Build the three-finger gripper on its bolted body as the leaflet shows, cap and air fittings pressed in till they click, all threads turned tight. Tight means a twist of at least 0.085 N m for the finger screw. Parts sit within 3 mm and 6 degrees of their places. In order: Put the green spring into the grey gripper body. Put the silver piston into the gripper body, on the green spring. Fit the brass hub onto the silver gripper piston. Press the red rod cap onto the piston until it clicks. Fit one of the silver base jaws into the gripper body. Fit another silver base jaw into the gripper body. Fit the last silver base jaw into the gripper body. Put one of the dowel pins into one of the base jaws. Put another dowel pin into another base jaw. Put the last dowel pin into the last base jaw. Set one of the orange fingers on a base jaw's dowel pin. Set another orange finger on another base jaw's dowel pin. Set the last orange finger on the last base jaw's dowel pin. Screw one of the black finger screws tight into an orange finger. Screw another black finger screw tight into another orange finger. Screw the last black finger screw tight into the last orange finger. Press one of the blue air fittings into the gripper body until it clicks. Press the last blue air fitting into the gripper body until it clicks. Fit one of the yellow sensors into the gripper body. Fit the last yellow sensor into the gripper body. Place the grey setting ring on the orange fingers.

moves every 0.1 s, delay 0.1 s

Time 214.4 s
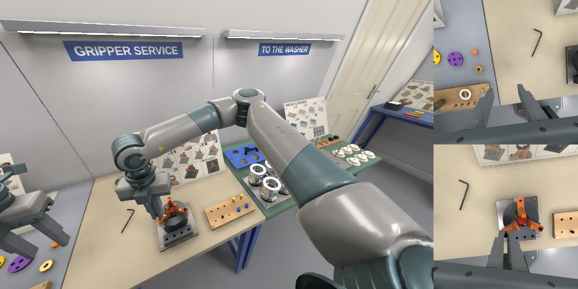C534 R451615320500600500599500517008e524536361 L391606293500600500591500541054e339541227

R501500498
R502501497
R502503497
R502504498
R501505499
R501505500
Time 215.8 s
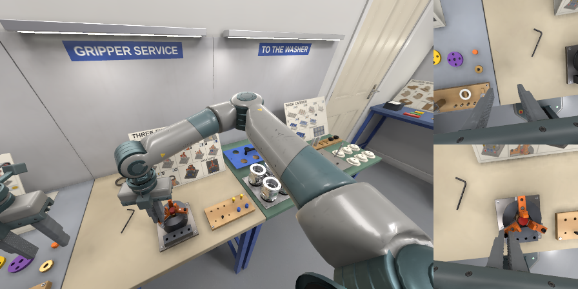C534 R451620319500600500599500517008e523539362 L391606293500600500591500541054e339541227

hold
R501499500500524500500e499496499
R501499500500547500500
R501499499500566500500
R502499499500571501500
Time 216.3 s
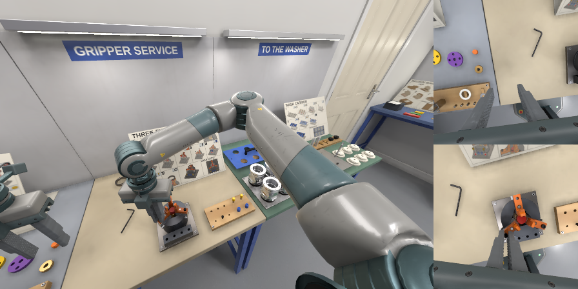C534 R451620319500600500600500495008e523538361 L391606293500600500591500541054e339540227

R502499499500572501500e501492499
R502499499500572501500
R502499499500572500500
R501499499500572500500
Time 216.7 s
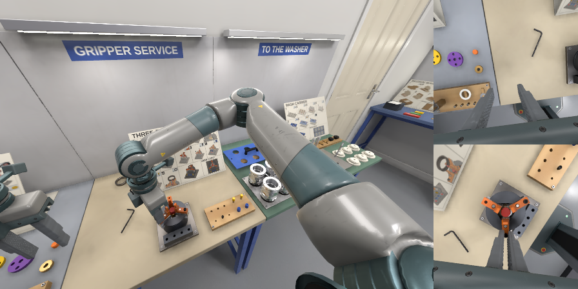C534 R451620319500600500564500423008e523535361 L391606293500600500591500541054e339540227

R501499499500572500500
R502499499500572500500e498493498
R502499499500572501500
R502499499500572501500e500490498
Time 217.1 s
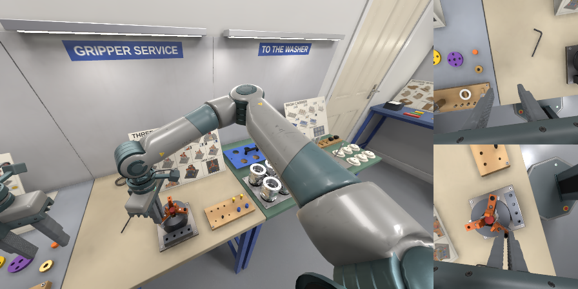C534 R451620319500600501485501401008e523533360 L391606293500600500591500541054e339540227

R502499499500572501500
R502499499499572500500
R501499499499572500500e498490497
R501499499499572500500
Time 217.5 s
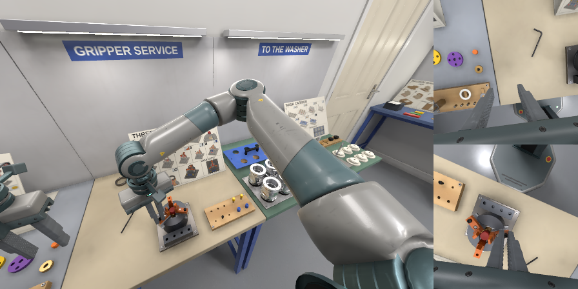C534 R451620319500600501416500446008e523530360 L391606293500600500591500541054e339540227

R501499499500572500500
R501499499500572500500
R501499499500568500500
R502498499500552500500
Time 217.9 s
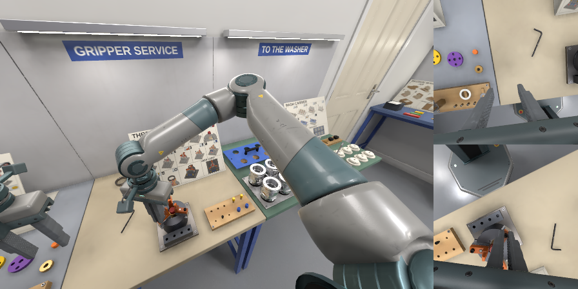C534 R451620319500600500404500527008e522526358 L391606293500600500591500541054e339540227

R502498499500534500500
R501499498500520500500e494481492
R501499498500516500500e485449476
R501499498500515500500e475423457
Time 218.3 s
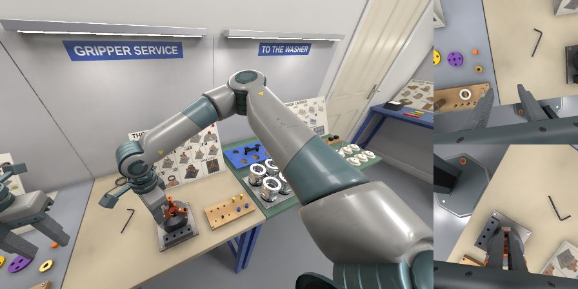C534 R451620319500600500428500570008e521523357 L391606293500600500591500541054e339540227

R502499499501515500500e470419447
R502498500501516500500e471434447
R502498500501516500500e473450452
R502498500500516500500e476463457
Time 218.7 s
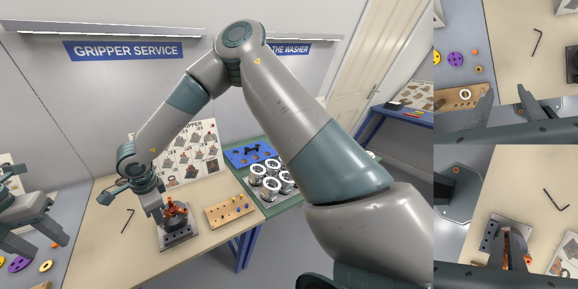C534 R451620319500600500442500581008e513498342 L391607293500600500591500541054e339541227

R502498501500513500500e479473465
R501498501501509500500
hold
hold
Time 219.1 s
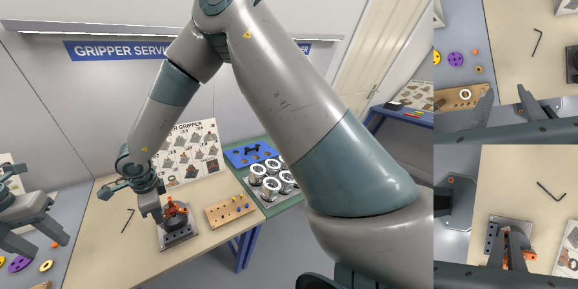C534 R451620319500600500456500590008e506487329 L391606294500600500591500541054e339540227

hold
R502499500500476500510
R501499500500452500508
R501499500500433500500
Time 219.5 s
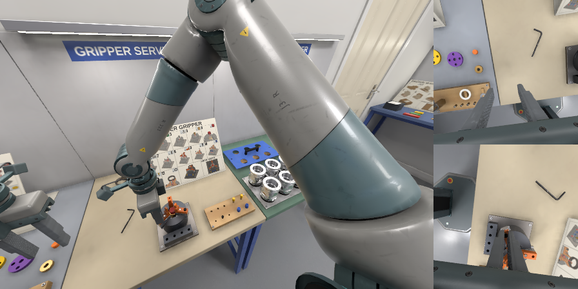C534 R451620319500600500453500588011e506487329 L391607294500600500591500541054e339541227

R501499500500428500500
R502499500500427500500
R502499499500426500500
R501500499500426500500
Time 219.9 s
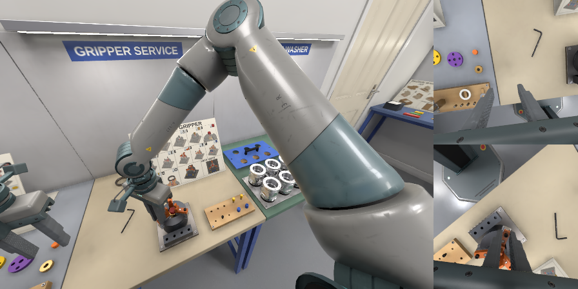C534 R451620319500600500404500527016e511495339 L391607293500600500591500541054e339541227

R501500499500427500500
R501500500500427500500e510526519
R501499500500427500500
R502499500500426500500
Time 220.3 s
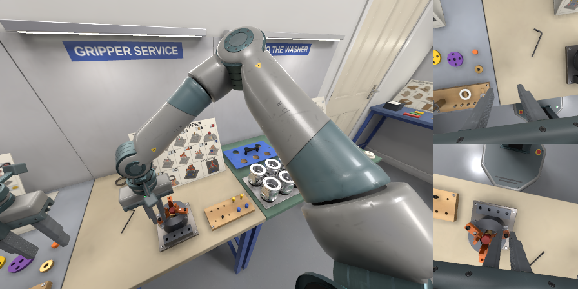C534 R451620319500600500417501444016e516504347 L391607293500600500591500541054e339541227

R502499500500426500500e508522514
R502500500500427500500
R501500500500427500500
R501500499499427500500e504520510
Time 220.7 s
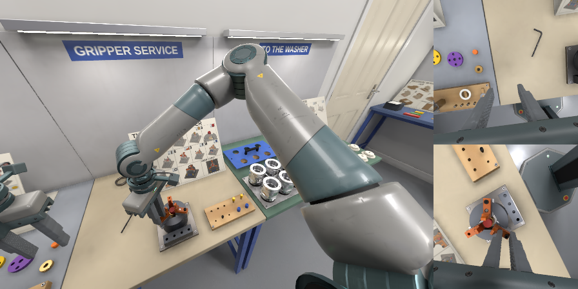C534 R451620320500600501488501401016e519511352 L391606293500600500591500541054e339540227

R501499500500426500500
R501499500500426500500
R501499499500426500500e502518507
R502500500500427500500
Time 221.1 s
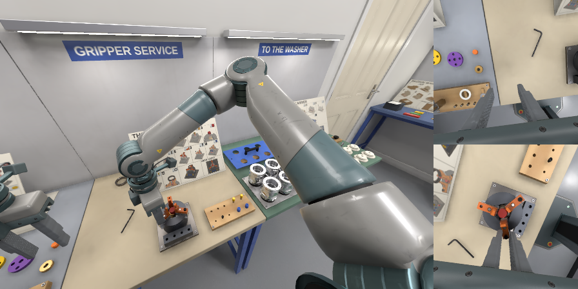C534 R451620320500600500568500426016e520517355 L391606293500600500591500541054e339541227

R501500500500427500500
R502500500500427500500e503516506
R501499500500426500500
R501499500500426500500
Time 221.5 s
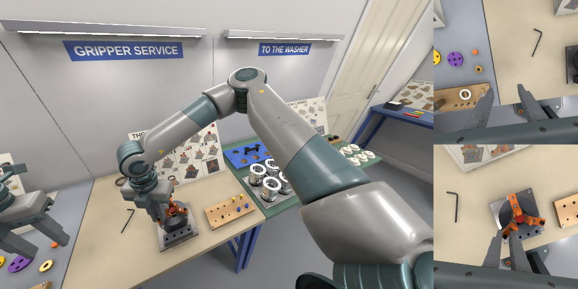C534 R451620320500600500600500503016e522523358 L391606293500600500591500541054e339540227

R501499499501426500500e501513504
R501499499501427500500
R502500499501427499500e500510503
R501500500500427499500
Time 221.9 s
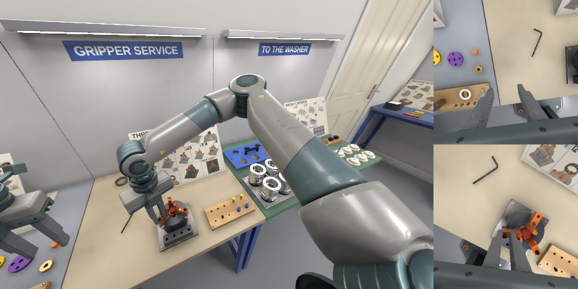C534 R451620320500600500562500578016e523527359 L391606293500600500591500541054e339540227

R501499500500430500500e502509503
R501499500500450500500
hold
R502499499500491500500
